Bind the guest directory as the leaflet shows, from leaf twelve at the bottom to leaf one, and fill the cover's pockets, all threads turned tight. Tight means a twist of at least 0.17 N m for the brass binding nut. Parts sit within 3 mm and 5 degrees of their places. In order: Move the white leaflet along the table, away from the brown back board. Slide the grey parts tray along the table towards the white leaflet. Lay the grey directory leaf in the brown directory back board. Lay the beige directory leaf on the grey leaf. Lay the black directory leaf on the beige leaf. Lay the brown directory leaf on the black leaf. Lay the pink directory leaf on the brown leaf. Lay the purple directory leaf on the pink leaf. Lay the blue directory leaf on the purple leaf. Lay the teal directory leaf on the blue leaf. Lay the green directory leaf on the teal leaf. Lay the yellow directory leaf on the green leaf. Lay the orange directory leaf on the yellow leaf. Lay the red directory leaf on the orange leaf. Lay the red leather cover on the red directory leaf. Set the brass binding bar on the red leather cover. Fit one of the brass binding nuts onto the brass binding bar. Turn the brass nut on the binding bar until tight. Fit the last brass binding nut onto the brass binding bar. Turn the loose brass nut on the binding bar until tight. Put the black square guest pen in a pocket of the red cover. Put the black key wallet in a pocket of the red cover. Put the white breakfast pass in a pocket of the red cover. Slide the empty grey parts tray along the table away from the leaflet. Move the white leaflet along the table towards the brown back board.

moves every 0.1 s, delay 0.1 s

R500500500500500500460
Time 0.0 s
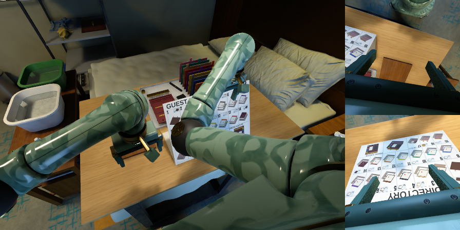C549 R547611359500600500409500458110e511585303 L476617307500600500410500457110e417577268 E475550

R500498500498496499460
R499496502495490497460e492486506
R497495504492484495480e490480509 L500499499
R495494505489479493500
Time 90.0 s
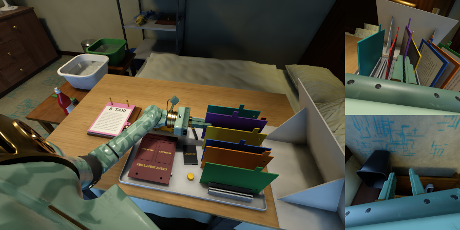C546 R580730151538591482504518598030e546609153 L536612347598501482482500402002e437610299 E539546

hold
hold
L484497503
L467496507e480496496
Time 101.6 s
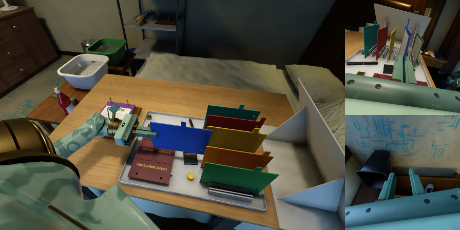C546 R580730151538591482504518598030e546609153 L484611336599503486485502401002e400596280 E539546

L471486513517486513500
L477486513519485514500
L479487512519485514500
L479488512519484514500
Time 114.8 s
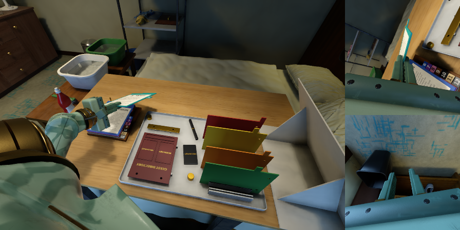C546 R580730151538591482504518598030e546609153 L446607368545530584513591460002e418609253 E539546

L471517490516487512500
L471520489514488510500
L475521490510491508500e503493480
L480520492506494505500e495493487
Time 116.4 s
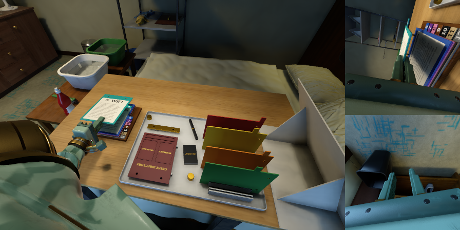C546 R580730151538591482504518598030e546609154 L429621361518512598498599488002e428607236 E539546

L500508501
L499512501
L500509500
hold
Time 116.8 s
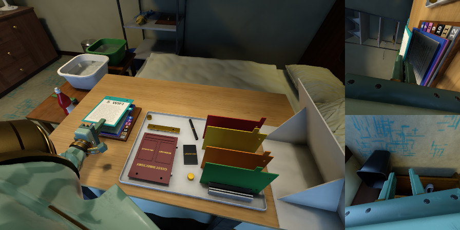C546 R580730151538591482504518598030e546609153 L429625361519512597498599488002e429608237 E539546

hold
hold
hold
Le492497499
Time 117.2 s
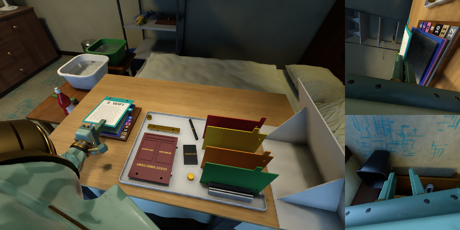C546 R580730151538591482504518598030e546609154 L429625361519512597497599488002e430609237 E539546

Le485494499
L500503500e489496500
L500513500e508504502
L500519500500500500513
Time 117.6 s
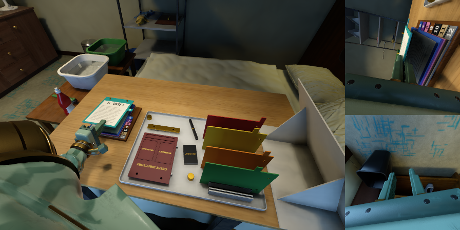C546 R580730151538591482504518598030e546609154 L429627361519512597497599488002e428608237 E539546

L500513500
hold
L500501499
hold
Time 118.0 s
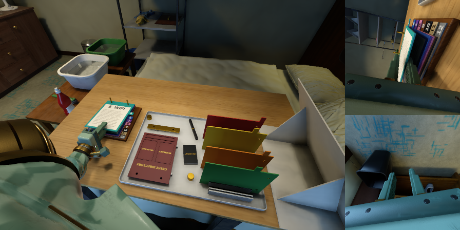C546 R580730151538591482504518598030e546609153 L429631361519512597497599488015e431609238 E539546

L500499500e489496499
Le480492499
L500500500e479492499
L499501496e490495497
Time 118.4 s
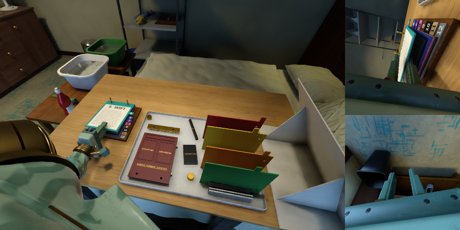C546 R580730151538591482504517598030e546609154 L429631361519512597497599488015e425607237 E539546

L498502490
L497500483
L497498476500500499500
L507491474496503496500
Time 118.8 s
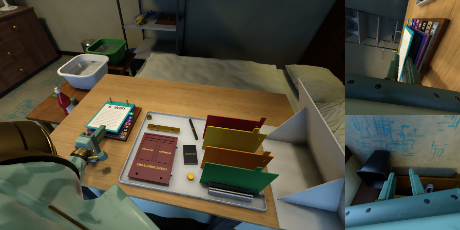C546 R580730151538591482504518598030e546609153 L428631354519513597498599488015e428605232 E539546

L524481475490508492500
L539479477486513488500
L545486477483515486500
L546493479482516486500
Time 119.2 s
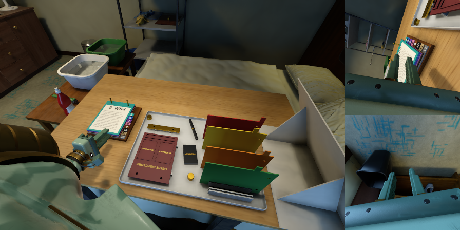C546 R580730151538591482504517598030e546609154 L439624346533523591508596472015e409591228 E539546

L544498480481516486500
L543500481481516485500
L542500480481516485500
L541500480482516486500
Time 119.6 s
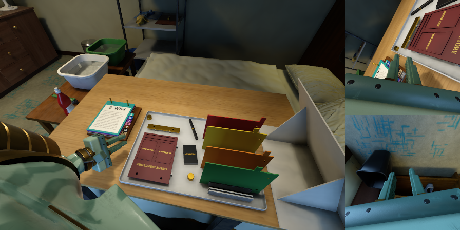C546 R580730151538591482504518598030e546609153 L460623336562537569518579442015e383571249 E539546

L541499480482516486500
L540498481482516486500
L540498481482516486500
L540498480482516486500
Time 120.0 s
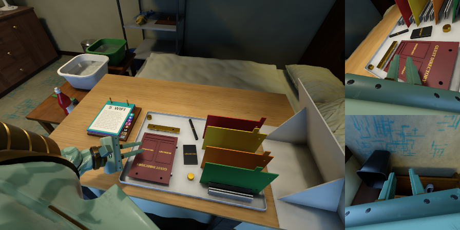C546 R580730151538591482504518598030e546609153 L477623327582537543516557419015e380569265 E539546

L539497480482516486500e508518526
L538497480482516486500e513525520
L538497480482516486500e517528521
L538496481482516485500e520531519
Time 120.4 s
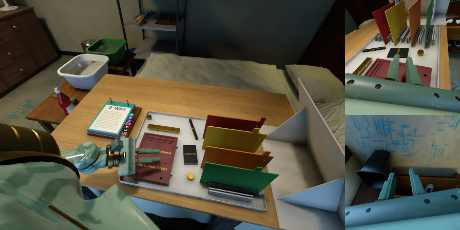C546 R580730151538591482504518598030e546609154 L491623320594528518507534406015e383575273 E539546

L537495481482516485500e525536514
L535495483483515487500e527535511
L530495485485513489500e528532507
L523496489489510491500e524525503
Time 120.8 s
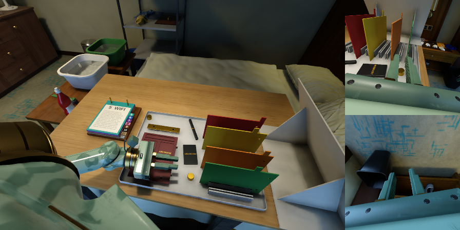C546 R580730151538591482504518598030e545609153 L508621311599508489489506401015e396592280 E539546

L516497492493507494500
L509498496496504497500
hold
L501500500
